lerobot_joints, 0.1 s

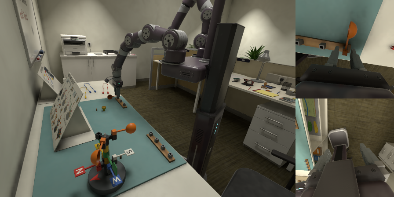R joints -4 -4 30 127 0 27 4, 305 -172 343, 0 0 -100, 0 -100 0, 94. L joints -2 80 15 51 0 35 -108, 550 171 55, -1 0 -100, 94 -35 -1, 37. Torso joints 843. Base. Camera -360 903 528, 58 -72 -39, -76 -65 6
{"right_j1.pos": -4.0, "right_j2.pos": -3.9, "right_j3.pos": 30.0, "right_j4.pos": 126.9, "right_j5.pos": 0.0, "right_j6.pos": 27.0, "right_j7.pos": 4.0, "right_grip.pos": 100, "left_j1.pos": -2.0, "left_j2.pos": 80.4, "left_j3.pos": 14.5, "left_j4.pos": 51.1, "left_j5.pos": 0.0, "left_j6.pos": 34.5, "left_j7.pos": -108.2, "left_grip.pos": 39, "t1.pos": 843.3, "forward.pos": 0.0, "left.pos": 0.0, "turn_left.pos": 0.0}

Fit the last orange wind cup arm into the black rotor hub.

{"right_j1.pos": -4.0, "right_j2.pos": -3.9, "right_j3.pos": 30.0, "right_j4.pos": 126.9, "right_j5.pos": 0.0, "right_j6.pos": 27.0, "right_j7.pos": 4.1, "right_grip.pos": 100, "left_j1.pos": -1.9, "left_j2.pos": 80.5, "left_j3.pos": 14.4, "left_j4.pos": 51.0, "left_j5.pos": 0.0, "left_j6.pos": 34.7, "left_j7.pos": -108.3, "left_grip.pos": 11, "t1.pos": 843.3, "forward.pos": 0.0, "left.pos": 0.0, "turn_left.pos": 0.0}
